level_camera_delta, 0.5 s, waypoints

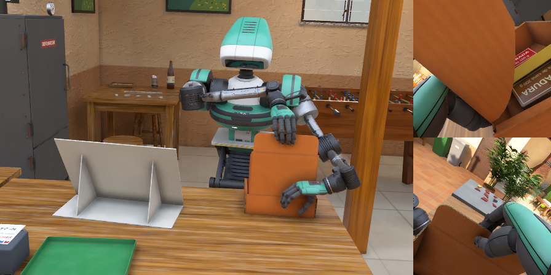R 302 398 1480, 14 93 -34, 2 -35 -94, 0, tips 15 40 124, 22 53 125, 5 51 125, -13 50 121, -28 51 109. L 327 631 1453, -42 90 8, 90 43 -9, 50, tips 15 -14 125, 21 -79 126, 4 -80 126, -13 -80 122, -27 -82 109. Base. Camera 1461, 1 26 97, 100 -4 0

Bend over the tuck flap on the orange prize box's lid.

R500505506467507513501t502535481i498480490m499491495r501494496l504496498 L500500500500500500501t500500500i500500500r500500500l500500500 B500500500
